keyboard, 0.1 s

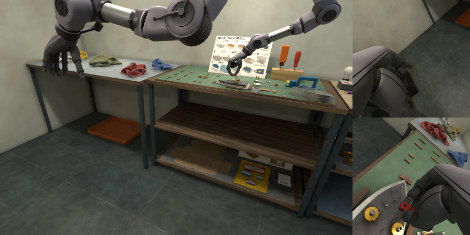R 361 279 1229, 0 100 0, -90 0 43, 9, tips 15 34 124, 21 58 125, 5 58 125, -12 43 56, -28 39 52. L -355 156 664, 0 100 0, 85 0 -53, 96, tips 15 12 123, 26 -105 124, 5 -106 125, -16 -106 122, -40 -102 103. Base. Camera 1141, 0 43 90, 100 -1 0

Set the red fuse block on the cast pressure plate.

R> a2 f5 s7 x9
